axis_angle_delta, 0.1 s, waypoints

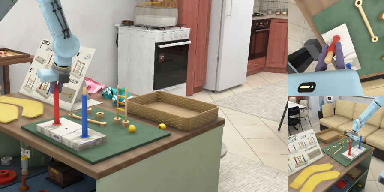R 541 107 932, 11 41 -91, 97 -25 0, 17. Camera -306 -1060 1311, 72 64 -27, 67 -74 3

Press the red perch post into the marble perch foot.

position: 0.0 0.0 -0.9; rotation: 0.97 0.20 0.12 0.3; gripper: 0.0
